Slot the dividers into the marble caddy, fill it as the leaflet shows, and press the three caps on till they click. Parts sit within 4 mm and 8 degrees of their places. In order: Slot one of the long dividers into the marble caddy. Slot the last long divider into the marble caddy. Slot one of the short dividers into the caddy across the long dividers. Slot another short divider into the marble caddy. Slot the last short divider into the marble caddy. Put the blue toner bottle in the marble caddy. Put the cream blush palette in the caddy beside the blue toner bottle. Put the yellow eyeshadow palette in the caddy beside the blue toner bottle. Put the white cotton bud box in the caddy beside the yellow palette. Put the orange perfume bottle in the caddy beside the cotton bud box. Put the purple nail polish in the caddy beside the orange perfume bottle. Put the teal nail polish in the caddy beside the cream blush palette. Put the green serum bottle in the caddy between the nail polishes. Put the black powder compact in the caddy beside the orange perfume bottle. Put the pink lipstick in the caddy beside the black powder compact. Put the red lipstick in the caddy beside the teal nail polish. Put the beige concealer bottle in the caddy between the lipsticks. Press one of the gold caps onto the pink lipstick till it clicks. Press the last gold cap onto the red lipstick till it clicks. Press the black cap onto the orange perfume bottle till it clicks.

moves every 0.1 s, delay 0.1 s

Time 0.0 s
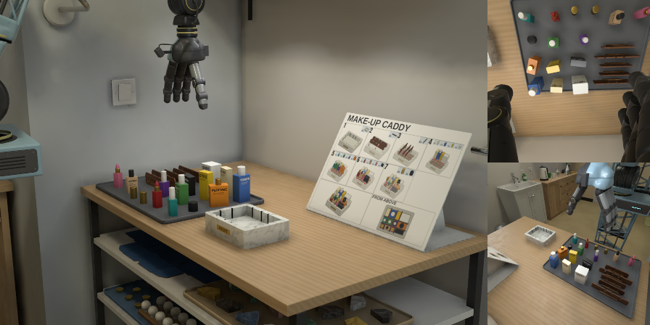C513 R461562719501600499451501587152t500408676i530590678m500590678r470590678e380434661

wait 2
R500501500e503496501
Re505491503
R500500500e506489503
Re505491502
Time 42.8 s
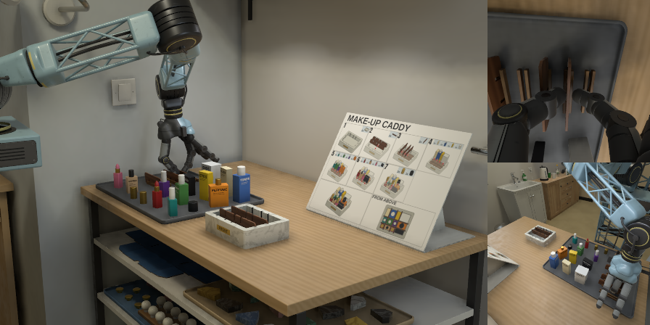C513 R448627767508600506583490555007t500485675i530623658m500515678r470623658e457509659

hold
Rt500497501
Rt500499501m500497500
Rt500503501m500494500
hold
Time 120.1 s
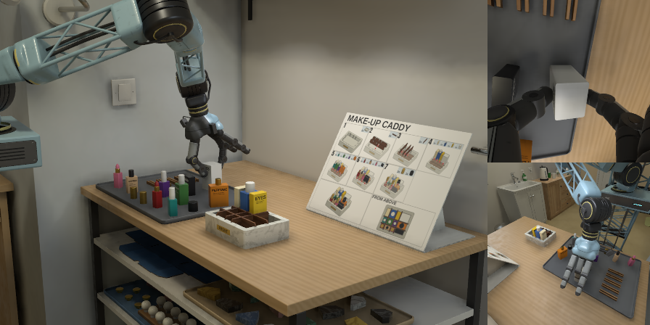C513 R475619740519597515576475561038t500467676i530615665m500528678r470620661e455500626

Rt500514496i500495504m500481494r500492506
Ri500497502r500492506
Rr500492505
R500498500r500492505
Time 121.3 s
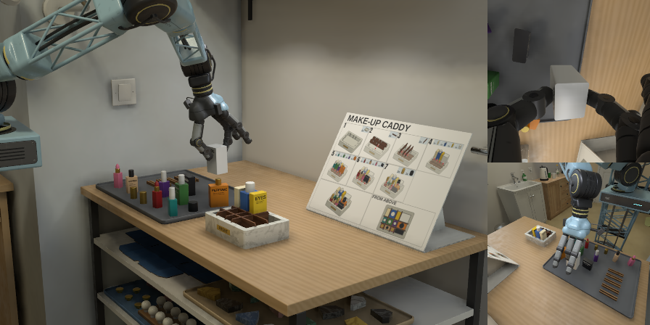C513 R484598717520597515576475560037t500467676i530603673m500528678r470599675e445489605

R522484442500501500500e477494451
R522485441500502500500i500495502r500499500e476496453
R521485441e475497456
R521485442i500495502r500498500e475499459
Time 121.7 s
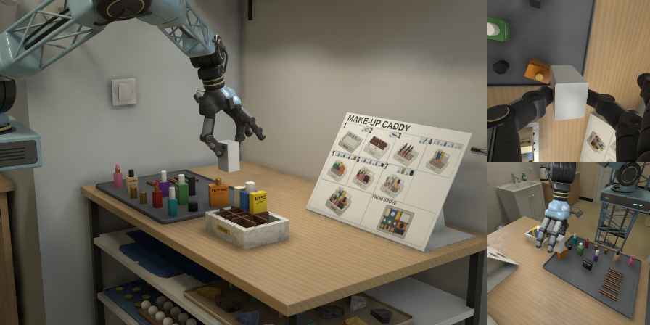C513 R492592695520597516577475558037t500467676i530598675m500528678r470598675e434487584

R522485442499502500500i500496502r500497501e475500462
R522485441e474500465
R522485442500502500500e474501467
R521485442e476503470
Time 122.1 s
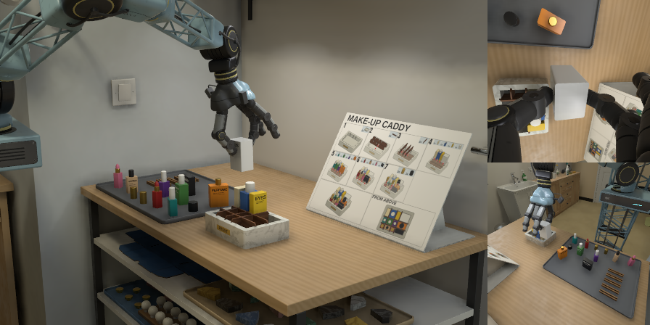C513 R501586669520597515578475557037t500467676i530594676m500528678r470596676e422487568

R522486442e477505472
R522488442499501500500e479507474
R522495441499502500500e482509477
R521505444e486513479
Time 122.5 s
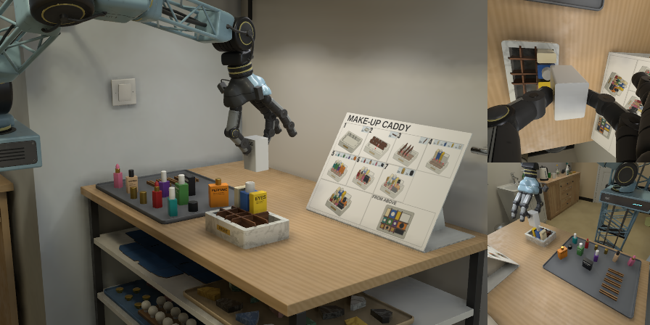C513 R510581643521597514579475555037t500467676i530594677m500528678r470596676e413491556

R516523458500501500500e494518484
R510539473e502522489
R505542488e506520494
R501536497e507516498
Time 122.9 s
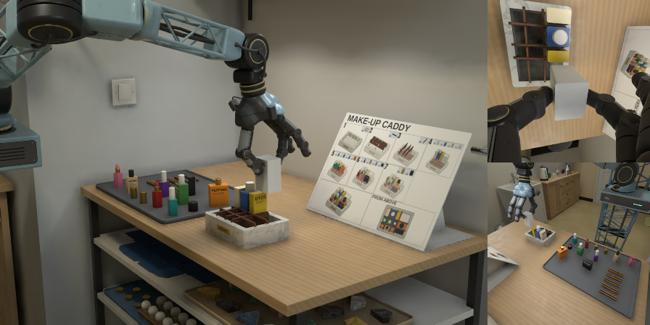C513 R515597629520597515580475555037t500467676i530594677m500528678r470596676e412500550

R499526501e505511499
R499516501e504507500
R499508501
hold
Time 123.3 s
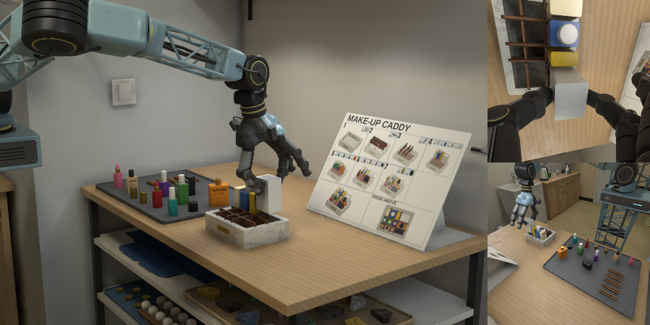C513 R515603630520597514580475555037t500467676i530594677m500528678r470596676e414503550

hold
hold
R500500500
R499501500500500501500
R499502500501499503500
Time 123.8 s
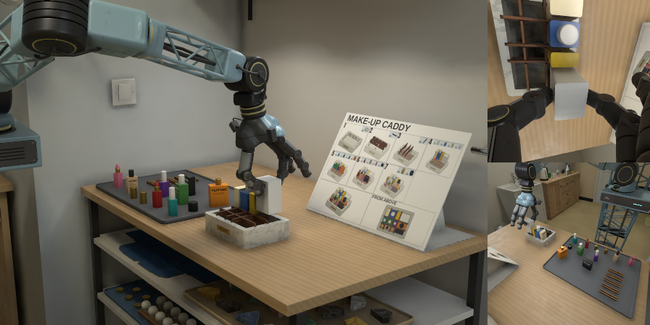C513 R515603630520597514580476555037t500467676i530594677m500528678r470596676e414504550

R499503500
R500504500
R500504500
R500505500
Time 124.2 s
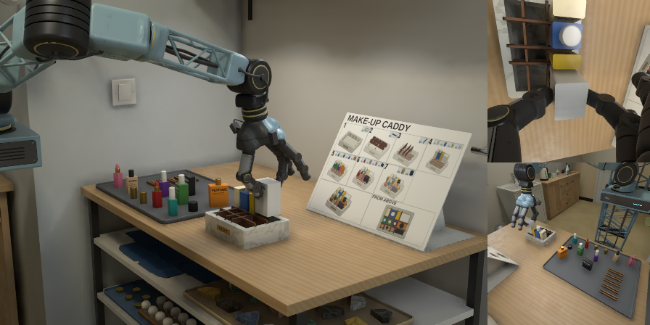C513 R515605630518597515580477555037t500467676i530594677m500528678r470596676e415505550

R500505499
R500505499
R500505500
R500505500
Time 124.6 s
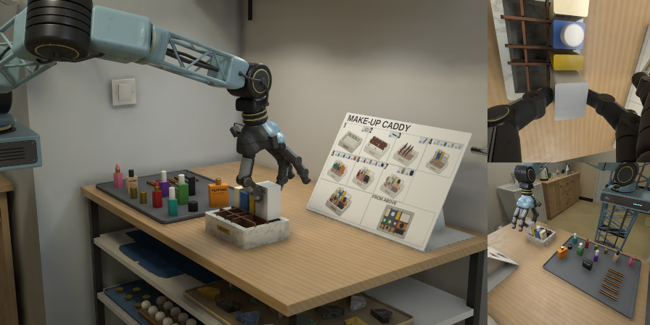C513 R515608630518597515580477555037t500467676i530594677m500528678r470596676e416506550

R500505500e500506498
R500505500m500482495r500499500
R500505500
R500504500
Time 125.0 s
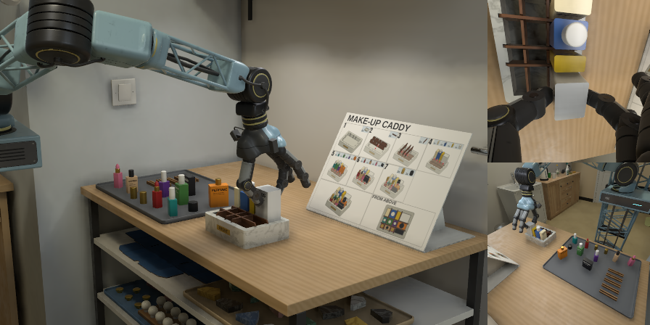C513 R515610630518597515580477555037t500468676i530594677m500528678r470595676e416508550

R499505500
R500505500
R500505501
R500504500
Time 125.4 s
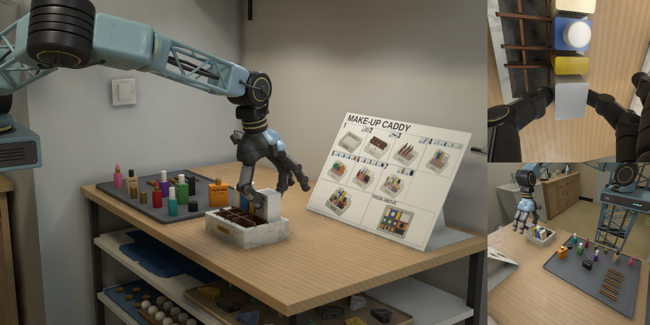C513 R515612630518597515580477555037t500468676i530594677m500528678r470594676e417509550

R499505500
R500505500
R500505500
R500504500
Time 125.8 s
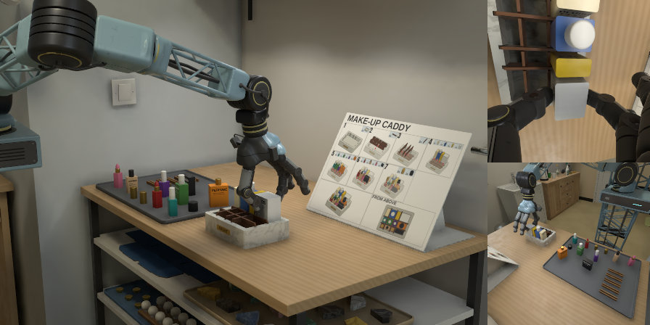C513 R515614630518597515580477555037t500468676i530594677m500528678r470594676e417510550

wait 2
R500500500
hold
Rt500511497m500486496
Rt500504499m500495499
Rt500499500m500501500
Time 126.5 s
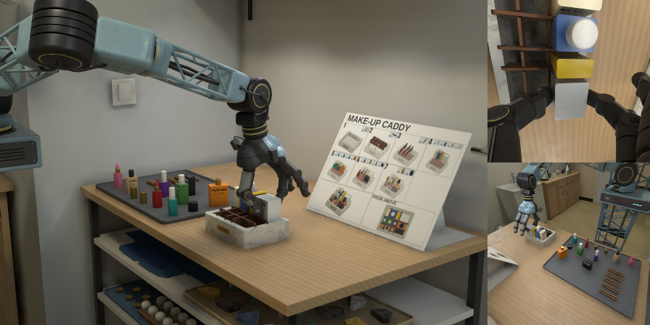C513 R515615630518597515580477555038t500467676i530594677m500528678r470594676e417510550

hold
Rt500499500
Rt500499500m500500499
Rt500497500i500502499m500503500r500502499
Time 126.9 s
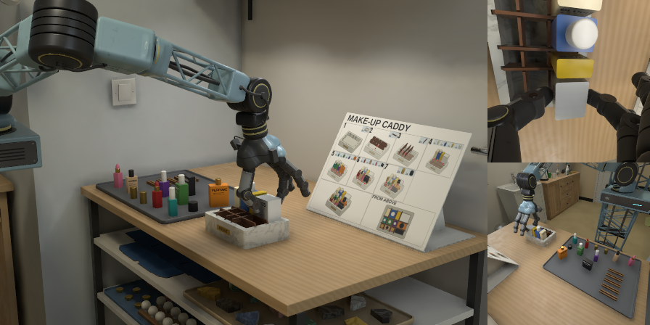C513 R515615630518597515580477555041t500466676i530594677m500530678r470594676e417510550

Rt500496500m500504500
hold
Rt500499500i500506497r500506497
Ri500516491r500517491
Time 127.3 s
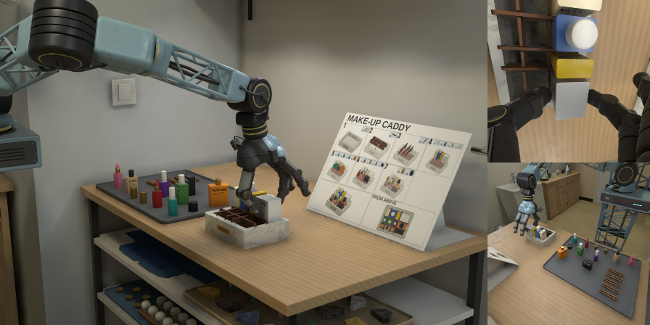C513 R515615630518597515580477555048t500463676i530597675m500534678r470597675e417510550

Ri500520488m500501500r500520488
Ri500519488r500516490
Ri500514490r500513491
Ri500509493r500509493
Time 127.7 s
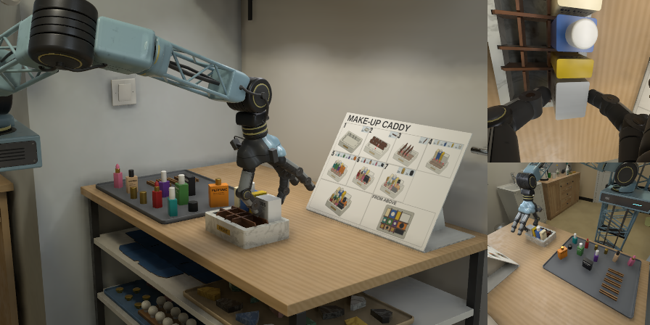C513 R515615630518597515580477555048t500463676i530617663m500534678r470616664e417510550

R500498500t500498500i500505495m500502500r500506495
R500492500t500495500i500503497m500506500r500502498e498499498
R499483501t500493500i500502498m500507500r500505496e496493499
R498472503500501500500m500506500r500505496e495485502
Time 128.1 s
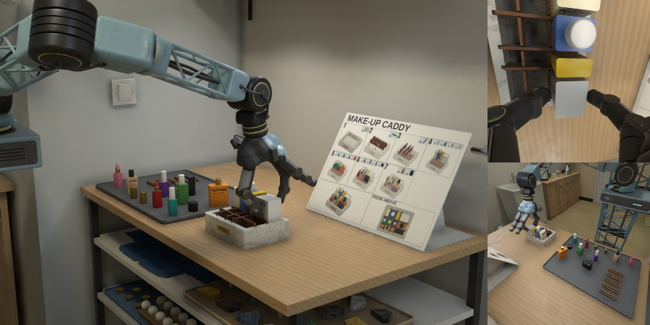C513 R515613630518597515580477555054t500461676i530623658m500537678r470620661e416508550

R496464508499502501500e495479505
R488466524499504502500e501474513
R480473541498505503500e508471522
R474485552497507504500e515472530
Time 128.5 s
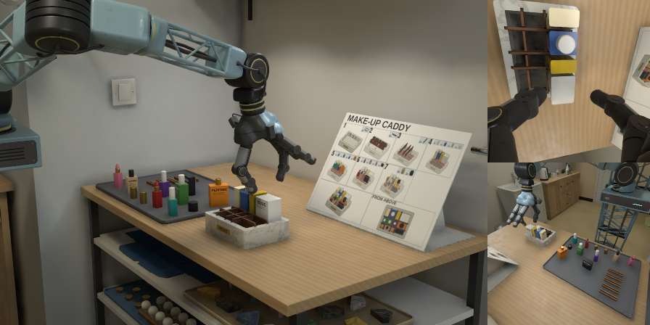C513 R511599637517598513583478552062t500456676i530624657m500542678r470623658e416497555

R472494557497508505500e521476536
R472500559497509505500e524481539
R471502559497510505500e525485541
R471503558497509505500e525489542
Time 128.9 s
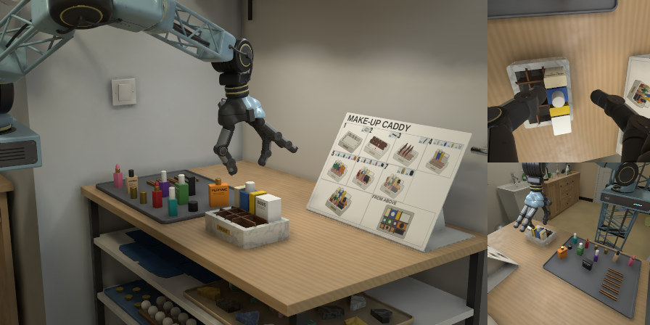C513 R499596661512599507590486541062t500456676i530624657m500542678r470623658e426488572

R472505557497508505500e525492543
R474509554498508505500e525497542
R476514549499507504500e523502538
R482519537499505503500e520508530
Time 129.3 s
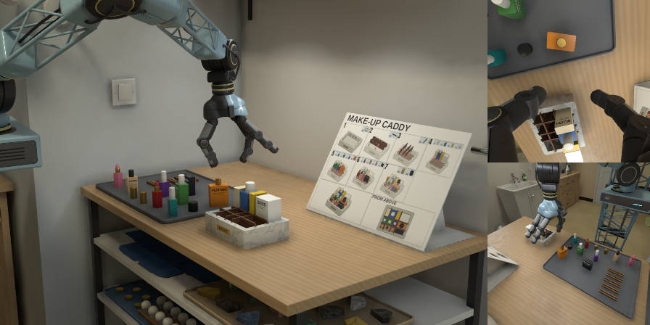C513 R487599686506600502596494529062t500456676i530624657m500542678r470623658e437486590

R487522525499503502500e516511522
R493520514500502501500e511511512
R497516506
R500508501
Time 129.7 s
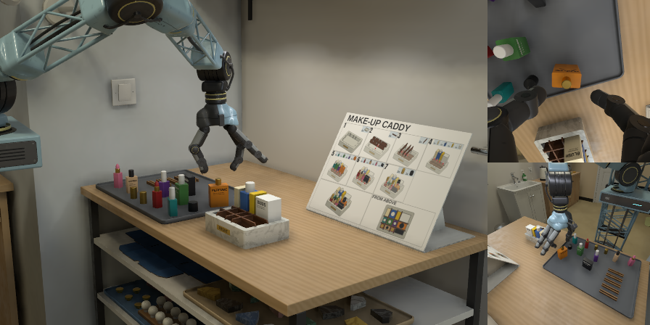C513 R483608695504600500597497524062t500456676i530624657m500542678r470623658e443491597

R500502500
hold
R500500500
hold
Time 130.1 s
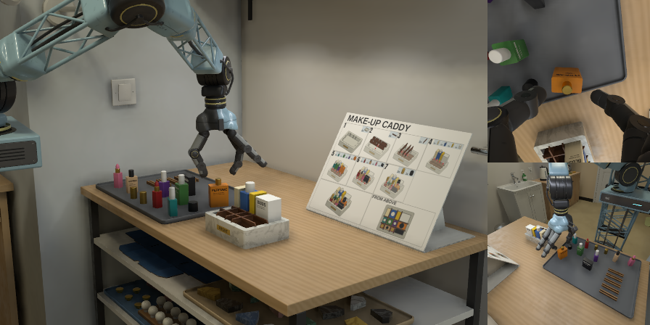C513 R483610696504600501597496525062t500456676i530624657m500542678r470623658e443491597

R500503499
R499506498
R499510498
R500514499
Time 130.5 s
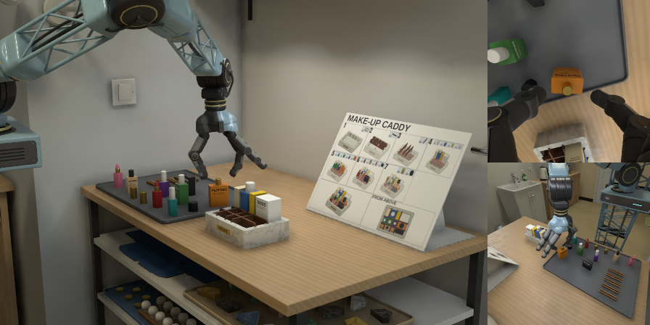C513 R482612695504600501597496525062t500456676i530624657m500542678r470623658e443492597

R500518500e507512501
R500520500e507514500
R500519500
R500514500
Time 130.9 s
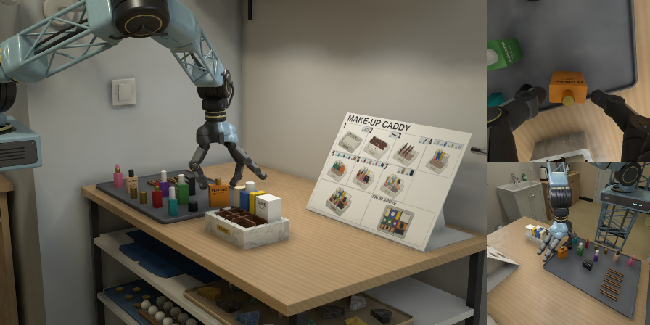C513 R482621695503600501597497525062t500456676i530624657m500542678r470623658e446497598

R500509500
R500506500
R500503500
hold
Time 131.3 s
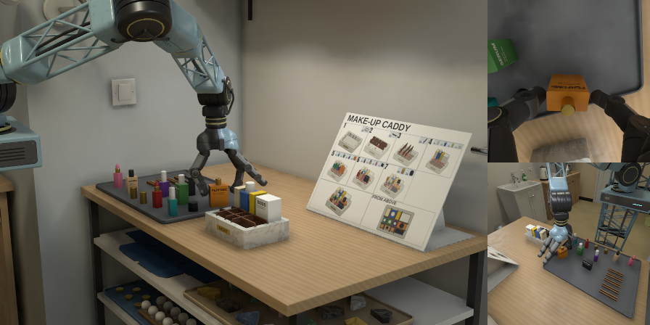C513 R482624695504600501597496525062t500456676i530624657m500542678r470623658e447498599

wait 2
Rt500502500m500499500
Rt500505500m500495500
hold
Rt500505500m500495500
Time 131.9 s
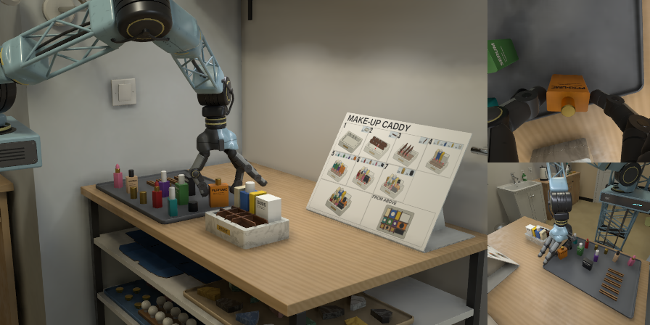C513 R482624695504600501597496525056t500459676i530624657m500539678r470623658e447498599

Rt500505500m500495500
Rt500499500m500495500
Rt500499500m500495500
Rt500503499m500496499r500501499
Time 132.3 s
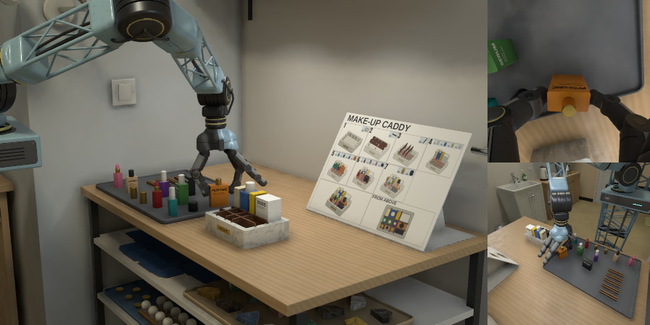C513 R483624695504600501597496525051t500460676i530624657m500534678r470623658e447498599

Rt500510498i500495505m500490497r500498501
Rt500515497i500493506m500483495r500494505
Ri500493506m500482495r500492507
Rt500514497i500490508m500481495r500493505
Ri500493505r500494504
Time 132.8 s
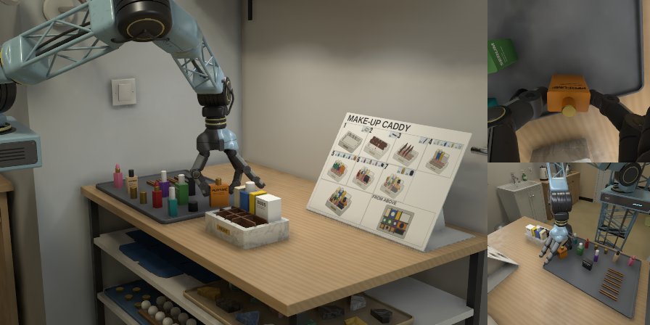C513 R482624695504600501597496525048t500463676i530615665m500534678r470615665e447498599

Ri500495503r500495503
Ri500497502r500493504
R500498500r500492505
R500492500r500492504
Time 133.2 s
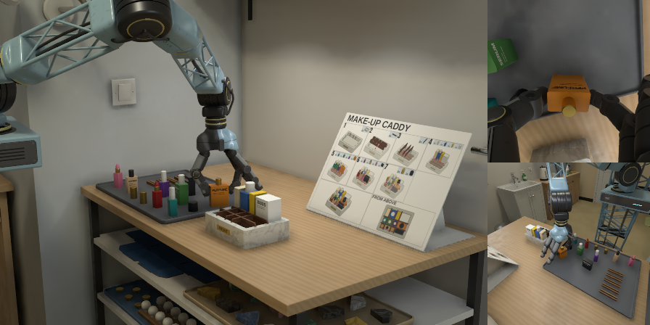C513 R482624695504600501597496525048t500463676i530605672m500534678r470607670e447498599

R500484500r500493504e496493497
R499474500e493488495
R500465499500501501500r500495502e489482494
R502456494500506500500e484475492
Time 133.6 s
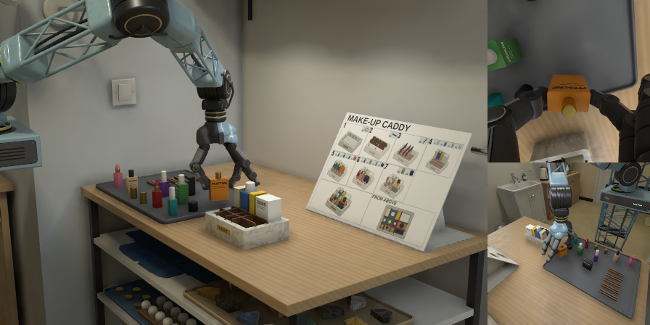C513 R482615695504600501597496525048t500463676i530605672m500534678r470599675e443492597

R505452485500511500500e479472487
R510457470500516500500r500498501e475473481
R515466457500521501500e472477476
R518477449500525501500e473482474
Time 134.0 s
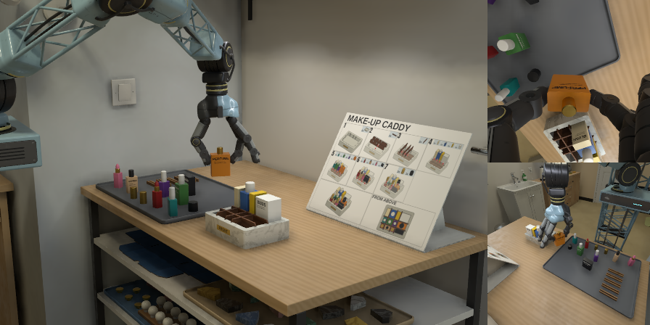C513 R486596685504600500600496505048t500463676i530605672m500534678r470595676e433481589

R519485445500527501500e475486475
R520490443500528500500e477488478
R520493443499528500500e479490481
R519494443499528500500e481492483
